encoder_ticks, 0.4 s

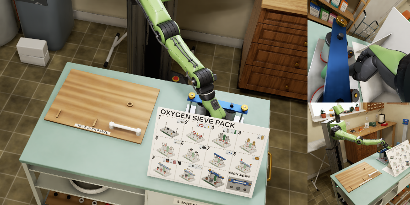R joints 64 -9 30 -58 -18, 767 -50 87, 4 -12 -99, 93 38 -1, 35, tips 15 21 124, 24 71 125, 7 70 125, -10 43 56. Torso joints 706. Base. Camera 1637 -694 1500, -58 25 -78, 34 94 4
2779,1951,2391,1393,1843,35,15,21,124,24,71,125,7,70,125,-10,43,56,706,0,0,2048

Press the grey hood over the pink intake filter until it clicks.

2784,1952,2331,1448,1843,21,18,42,119,22,60,123,6,62,122,-10,42,56,706,0,0,2048
